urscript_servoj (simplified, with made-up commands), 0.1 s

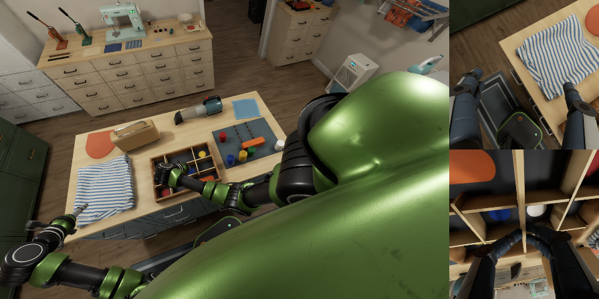R joints -36 9 82 142 104 143, 516 -24 83, 41 2 -91, 20 97 11, 0, tips 0 -9 145, 12 7 146, -12 7 147. L joints 38 -6 124 40 -88 89, 466 434 245, 40 31 -86, 63 -77 1, 126, tips 0 75 145, 12 -74 147, -12 -74 147. Torso joints 819. Base. Head -34 60. Camera 89 -37 933, 41 -28 -87, -56 -83 0
right: servoj([-0.6344, 0.1632, 1.4370, 2.4728, 1.8073, 2.4894])
right: rq_move(255)
right: set_thumb([0.000, -0.009, 0.145])
right: set_index([0.012, 0.007, 0.146])
right: set_middle([-0.012, 0.007, 0.147])
left: servoj([0.6697, -0.1031, 2.1650, 0.6990, -1.5273, 1.5587])
left: rq_move(0)
left: set_thumb([0.000, 0.075, 0.145])
left: set_index([0.012, -0.074, 0.147])
left: set_middle([-0.012, -0.074, 0.147])
set_torso([0.819])
set_base([0.000, 0.000, 0.0000])
set_head([-0.5945, 1.0513])

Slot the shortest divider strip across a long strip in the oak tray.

right: servoj([-0.6353, 0.1666, 1.3877, 2.4807, 1.7733, 2.5139])
right: set_thumb([0.000, 0.012, 0.133])
right: set_index([0.012, -0.011, 0.136])
right: set_middle([-0.012, -0.014, 0.135])
left: servoj([0.6687, -0.1016, 2.1638, 0.6983, -1.5275, 1.5597])
set_base([0.000, 0.000, 0.0003])
set_head([-0.5934, 1.0511])
